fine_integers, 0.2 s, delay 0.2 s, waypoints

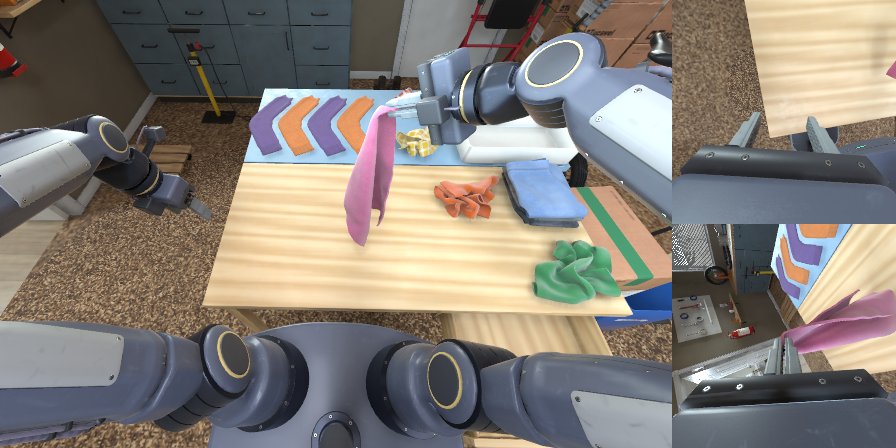R 447 -84 1259, 60 60 -53, -38 -37 -85, 3. L 367 328 1056, 19 -13 -97, -21 -97 9, 66. Base. Camera 41 3 1528, 54 2 -84, 3 -100 0
44678,-8409,125863,-19989,8310,-4595,304,36749,32830,105628,29998,-3125,3163,6579,0,0,0

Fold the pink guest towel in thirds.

44647,-8328,125917,-19990,8298,-4604,0,35591,28269,104566,28219,-5743,5693,6278,-3,19,0
